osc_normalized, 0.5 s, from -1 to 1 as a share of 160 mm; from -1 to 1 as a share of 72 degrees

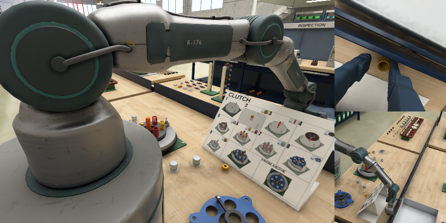R 756 146 43, -1 0 -100, 44 -90 0, 40. Base. Camera 101 -286 494, 28 86 -42, 95 -31 -1

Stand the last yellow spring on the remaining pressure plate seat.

[-0.004, 0.006, -0.088, -0.001, -0.005, -0.007, 0.10, 0.000, 0.000, 0.000]
